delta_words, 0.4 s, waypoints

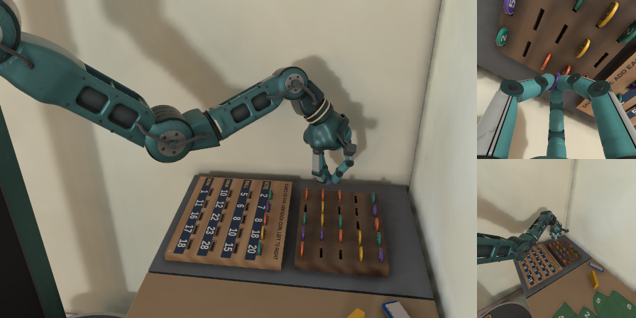R 181 548 880, 10 99 6, -98 9 18, 1, tips 0 -11 153, 7 4 150, -6 4 151. Base. Camera 628, -2 49 87, 100 4 0

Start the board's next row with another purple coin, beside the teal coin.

R left 92 away 17 tipnear 2 tipleft 2 close 1t500517491i490492493m513490491 B500500500
